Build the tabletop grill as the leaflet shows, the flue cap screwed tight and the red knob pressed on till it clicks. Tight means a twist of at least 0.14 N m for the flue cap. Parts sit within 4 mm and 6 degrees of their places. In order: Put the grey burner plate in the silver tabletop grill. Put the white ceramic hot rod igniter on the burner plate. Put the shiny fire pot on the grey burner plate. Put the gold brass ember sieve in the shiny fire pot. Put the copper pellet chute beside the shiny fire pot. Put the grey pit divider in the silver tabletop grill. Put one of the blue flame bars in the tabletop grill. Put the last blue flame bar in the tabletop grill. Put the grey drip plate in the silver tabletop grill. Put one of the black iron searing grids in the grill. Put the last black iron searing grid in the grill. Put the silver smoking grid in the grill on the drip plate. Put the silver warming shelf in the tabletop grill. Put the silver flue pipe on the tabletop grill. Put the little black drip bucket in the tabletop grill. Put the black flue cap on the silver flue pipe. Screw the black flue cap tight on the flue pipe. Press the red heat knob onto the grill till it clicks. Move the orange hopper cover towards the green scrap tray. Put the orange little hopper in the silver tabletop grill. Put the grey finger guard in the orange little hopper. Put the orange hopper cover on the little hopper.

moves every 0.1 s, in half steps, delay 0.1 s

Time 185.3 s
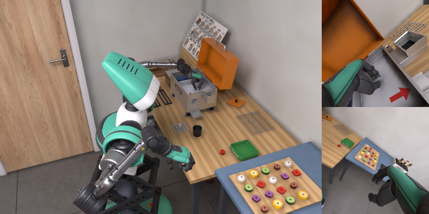C536 R518724449500600500597500524034t515522625i524571625m507571625r490540566l479539559e436732422 L557781683504600507405505469003t516463624i524445626m507445625r490457556l478458551e447732670

Lt500495499i499502499m499502499
Lt500501500i500499500m500499500
Lt500501500i500499500m500499500
Lt500502500i500498500m501498500
Lt500502500i500498500m500498500
Lt500505500i500493500m500493500r500501501l500501501
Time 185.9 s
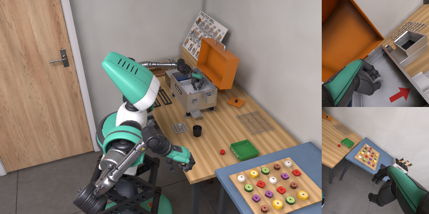C536 R518724449500600500597500524034t515522625i524571625m507571625r490540566l479539559e436732422 L557781683503600506405505469008t516466624i524443626m507443625r490457556l478458551e447732670

Lt500505500r500503503
Lt499503500m499495500r500502506l501502505
Lr500501504l501501504
L500496500r500500503l501502504
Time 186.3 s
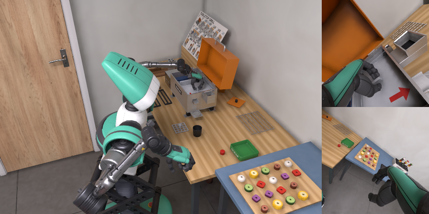C536 R518724449500600500597500524034t515522625i524571625m507571625r490540566l479539559e436732422 L557781683503600507405505469018t515470624i524437626m507437625r490460560l478460554e447732670

L500482500r500500502l500500504
L500466500r500500502l500500504e498506501
L500442500r500500502e501508502
L500426500r500500502
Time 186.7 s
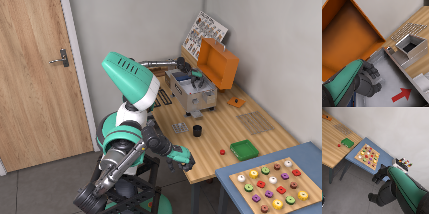C536 R518724449500600500597500524034t515522625i524571625m507571625r490540566l479539559e436732422 L557777683503600506405505469019t515470624i524436626m506436625r490460563l478461559e447732670

L499448498r500500502
L500478500r500500502
hold
hold
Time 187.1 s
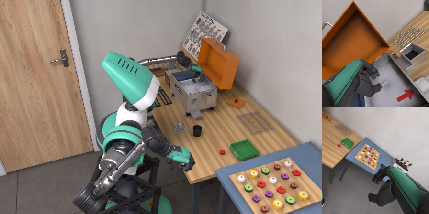C536 R518724449500600500597500524034t515522625i524571625m507571625r490540566l479539559e436732422 L557768683503600507405505469019t515470624i524436626m506436625r490460566l478461560e448733671

hold
hold
L498500492500508500500t500502500i500498500m500498500
L497500481500518500500t500508500i500492500m500492500
L493500470500528500500m500492500
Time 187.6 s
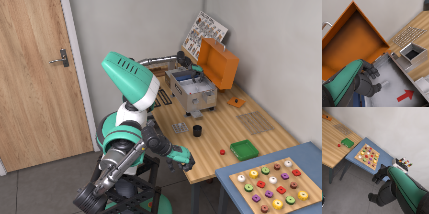C536 R518724449500600500597500524034t515522625i524571625m507571625r490540566l479539559e436732422 L557768683503600507404505471019t515470624i524436626m506436625r490460566l478461560e448733671

L490500464500534500500
L490498460498538501500
L490498460498540501500
L490500460498540501500
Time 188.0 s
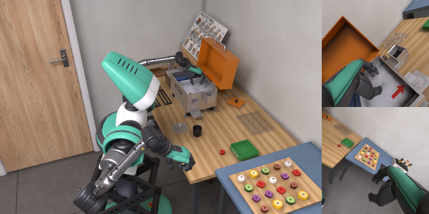C536 R518724449500600500597500524034t515522625i524571625m507571625r490540566l479539559e436732422 L555768675505600505400505497034t515478624i524429626m506428625r490460566l478461560e445734670

L490500460498538501500
L490500460498538501500e505516502
L490500460498540501500
L490500460498540501500
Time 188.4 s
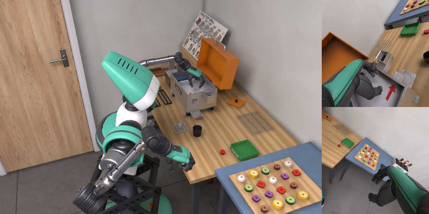C536 R518724449500600500597500524034t515522625i524571625m507571625r490540566l479539559e436732422 L553768667505600504402504522035t515478624i524428626m506428625r490460566l478461560e445736670

L490500460499538503500
L490498460500538500500
L490498460498540501500
L490500460498540501500
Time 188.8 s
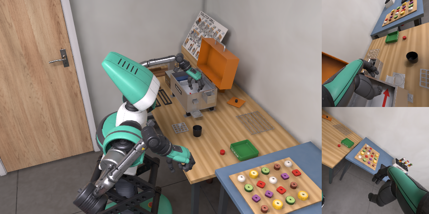C536 R518724449500600500597500524034t515522625i524571625m507571625r490540566l479539559e436732422 L551768658506600502414504551035t515478624i524428626m506428625r490460566l478461560e448738671

L492500459499538503500
L492500459499538503500
L490500460498538501500
L490500460498538501500
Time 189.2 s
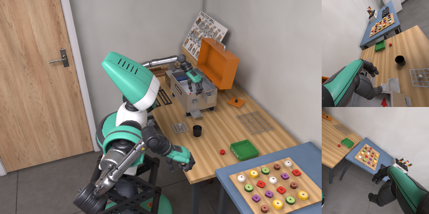C536 R518724449500600500597500524034t515522625i524571625m507571625r490540566l479539559e436732422 L549768649505600500432503573035t515478624i524428626m506428625r490460566l478461560e452738672

L490500460500540500500
L490500460501540502500
L490498460499538503500
L492498459498538501500
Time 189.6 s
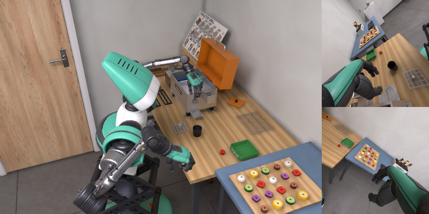C536 R518724449500600500597500524034t515522625i524571625m507571625r490540566l479539559e436732422 L547768642505600500453503588035t515478624i524428626m506428625r490460566l478461560e456739673

L490500460498538501500
L490500460498540501500
L490500460499540503500
L492500459501538502500
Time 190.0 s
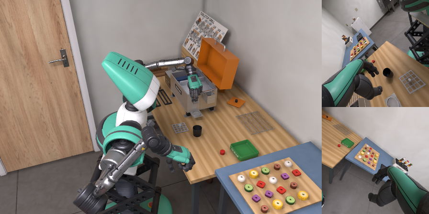C536 R518724449500600500597500524034t515522625i524571625m507571625r490540566l479539559e436732422 L545768632503600498483503598035t515478624i524428626m506428625r490460566l478461560e464738674

L492500459500538500500
L490498460500538500500
L490498460500540500500
L489500458501540502500
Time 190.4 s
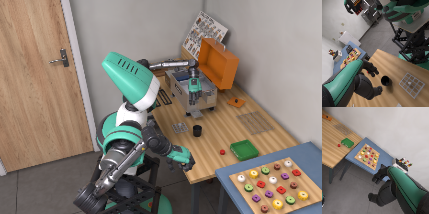C536 R518724449500600500597500524034t515522625i524571625m507571625r490540566l479539559e436732422 L543768625503600497507502600035t515478624i524428626m506428625r490460566l478461560e470738675

L491500457501538502500
L492500459500538500500
L490500460500538500500
L489500458500538500500
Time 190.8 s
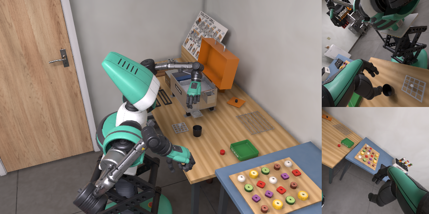C536 R518724449500600500597500524034t515522625i524571625m507571625r490540566l479539559e436732422 L541768615501600498538502593035t515478624i524428626m506428625r490460566l478461560e482737674

L489498458500540500500
L490498460500540500500
L492500459502538499500
L490500460503538501500e552494484
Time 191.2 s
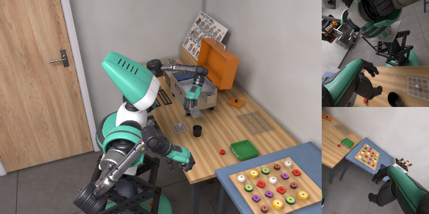C536 R518724449500600500597500524034t515522625i524571625m507571625r490540566l479539559e436732422 L539768608501600498560501580035t515478624i524428626m506428625r490460566l478461560e490737672

L489500458501538502500e552490482
L489498458500538500500
L490500460500540500500
L492500459500540500500
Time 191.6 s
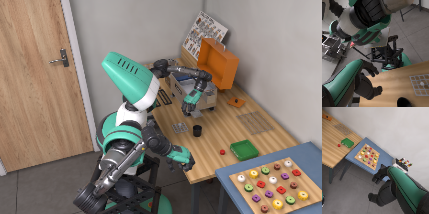C536 R518724449500600500597500524034t515522625i524571625m507571625r490540566l479539559e436732422 L537768598500600499582500558035t515478624i524428626m506428625r490460566l478461560e504735667

L492500459500538500500
L489498458500538500500
L489498458500538500500
L490500460501538502500
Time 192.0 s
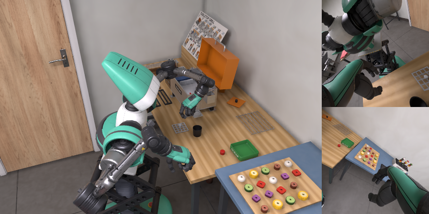C536 R518724449500600500597500524034t515522625i524571625m507571625r490540566l479539559e436732422 L535768590500600499593500536035t515478624i524428626m506428625r490460566l478461560e512735662

L490500460503538501500e548490459
L489500458502540499500
L490498460500538500500
L492500468500530500500
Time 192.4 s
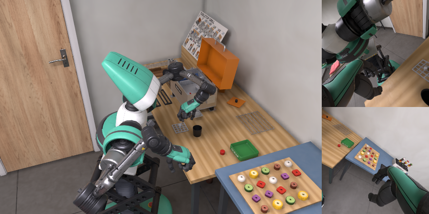C536 R518724449500600500597500524034t515522625i524571625m507571625r490540566l479539559e436732422 L533768582500600500600500508035t515478624i524428626m506428625r490460566l478461560e523733653

L494500476500522500500
L496500488500512500500
hold
hold
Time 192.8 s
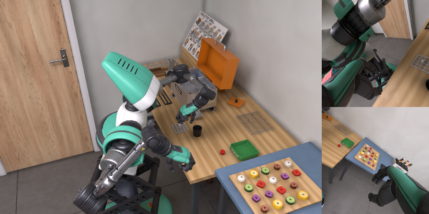C536 R518724449500600500597500524034t515522625i524571625m507571625r490540566l479539559e436732422 L532768577500600501600500491035t515478624i524428626m506428625r490460566l478461560e529733646

hold
hold
B500501501
B499506503
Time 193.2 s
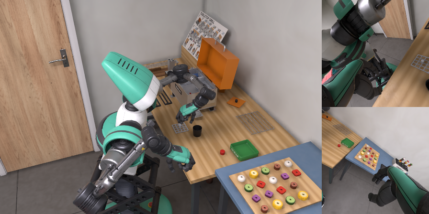C536 R518724449500600500597500524034t515522625i524571625m507571625r490540566l479539559e436732422 L532768577500600501600500491035t515478624i524428626m506428625r490460566l478461560e528733647

B497512507
B495519511
B493526514
B492532517
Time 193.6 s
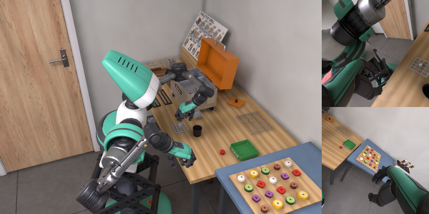C536 R520724456500600500596500526034t515522625i524571625m507571625r490540566l479539559e438732426 L531768584500600501600500494035t515478624i524428626m506428625r490460566l478461560e526733652

B491537521
B489542524
B488547526
B487551528
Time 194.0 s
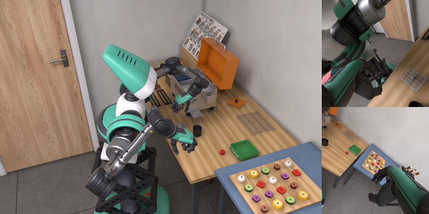C536 R523724477499600500595500532034t515522625i524571625m507571625r490540566l479539559e443732441 L526768606500600501600500500035t515478624i524428626m506428625r490460566l478461560e517733672

B486555530
B485557532
B485558533
B484559533
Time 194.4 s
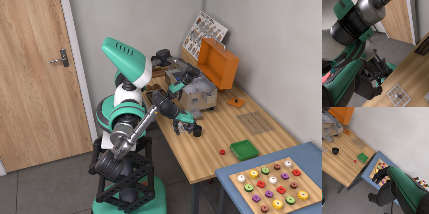C536 R525724512500600500591500542034t515522625i524571625m507571625r490540566l479539559e449732470 L515768640500600501600500510035t515478624i524428626m506428625r490460566l478461560e498733708

B484560533
B484559533
B485557532
B486555530
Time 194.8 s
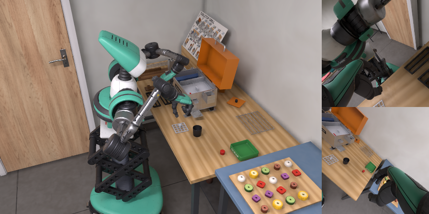C536 R524724541500600500587500549034t515522625i524571625m507571625r490540566l479539559e452732489 L503768667500600500598500518035t515478624i524428626m506428625r490460566l478461560e484733730

B487552529
B487548527
B489543524
B490539521
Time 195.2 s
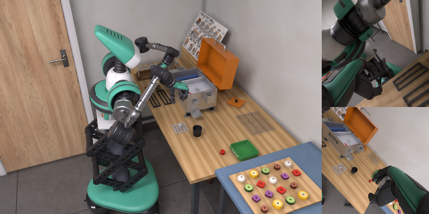C536 R521724568500600500583501556034t515522625i524571625m507571625r490540566l479539559e453732511 L490768693500600500597500526035t515478624i524428626m506428625r490460566l478461560e464733754

B492533519
B493527515
B495521512
B496515508
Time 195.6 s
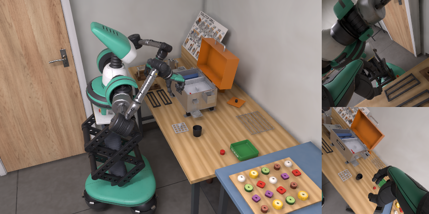C536 R517724586500600500580500560034t515522625i524571625m507571625r490540566l479539559e453732528 L479768709500600500595500531035t515478624i524428626m506428625r490460566l478461560e449733771

B498507504
hold
hold
hold
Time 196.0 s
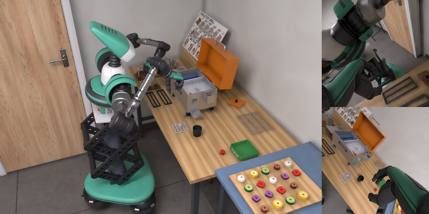C536 R517724588500600500579500561034t515522625i524571625m507571625r490540566l479539559e453732530 L478768711500600500595500532035t515478624i524428626m506428625r490460566l478461560e447733773

hold
hold
hold
hold
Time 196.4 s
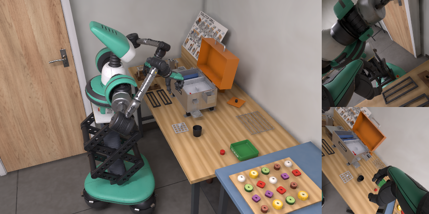C536 R517724588500600500579500561034t515522625i524571625m507571625r490540566l479539559e453732530 L478768711500600500595500532035t515478624i524428626m506428625r490460566l478461560e447733773

L499502498
L498518501
L498538501
L496564502500498500500
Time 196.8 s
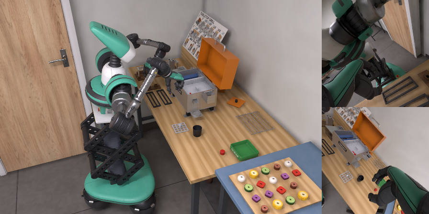C536 R517724588500600500579500561034t515522625i524571625m507571625r490540566l479539559e453732530 L478772710500600500595500532035t515478624i524428626m506428625r490460566l478461560e447735773

L496582500
L496590500e491530505
L496592500499498498500e494528501
L496590500e494530501
